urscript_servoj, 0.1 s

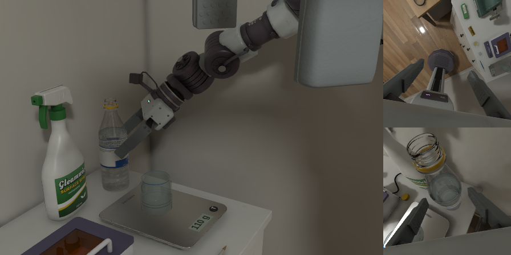R joints 17 99 -61 71 1 22 100, 431 -750 111, 72 -8 -69, -12 -99 0, 92. L joints 163 -6 -141 83 -31 79 -171, 446 -5 483, 0 0 -100, 0 -100 0, 104. Torso joints 654. Camera 522 165 508, -25 -90 -37, -96 27 0
servoj([0.2949, 1.7281, -1.0663, 1.2336, 0.0141, 0.3874, 1.7367]) # right
rq_move(29) # right
servoj([2.8479, -0.1101, -2.4661, 1.4402, -0.5353, 1.3753, -2.9919]) # left
rq_move(0) # left
set_torso([0.654])

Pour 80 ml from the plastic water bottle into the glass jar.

servoj([0.2905, 1.6530, -0.9763, 1.1681, -0.0787, 0.3816, 1.6649]) # right
servoj([2.8487, -0.1091, -2.4658, 1.4416, -0.5356, 1.3753, -2.9918]) # left
